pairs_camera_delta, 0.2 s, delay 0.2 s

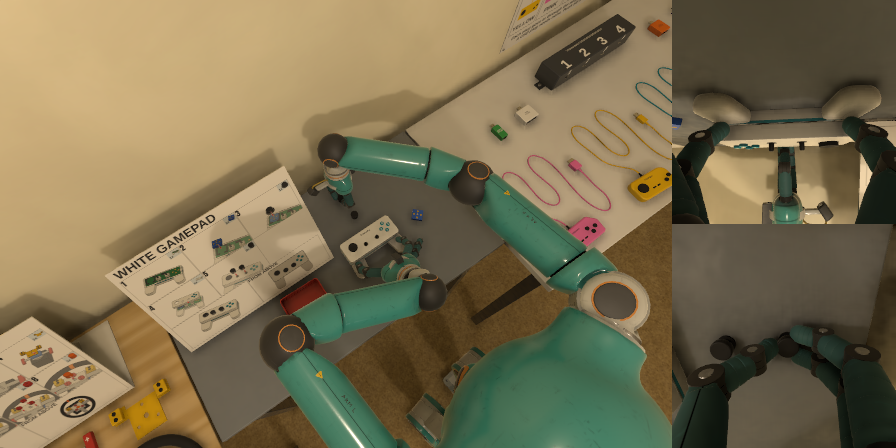R 15 -71 1084, 9 38 92, -55 -75 36, 9, tips 0 -13 144, 12 14 146, -12 13 146. L 115 77 1009, -30 -25 92, -88 44 -16, 126, tips 0 62 145, 12 -104 128, -12 -58 146. Base. Camera 995, -9 -38 -92

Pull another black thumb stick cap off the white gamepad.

R: position x=+0 y=+0 z=+3 rotation rx=+0.1 ry=-0.2 rz=+0.1 grip=-9 thumb thumb_x=+0 thumb_y=+11 thumb_z=-4 index index_x=+0 index_y=-10 index_z=-3 middle middle_x=+0 middle_y=-10 middle_z=-4 | L: position x=+1 y=+6 z=+9 rotation rx=-1.2 ry=+0.4 rz=-0.1 grip=-2 thumb thumb_x=+0 thumb_y=-3 thumb_z=+1 index index_x=+0 index_y=+0 index_z=+0 middle middle_x=+0 middle_y=-1 middle_z=+0 | base forward=+0 left=+0 turn_left=+0.0
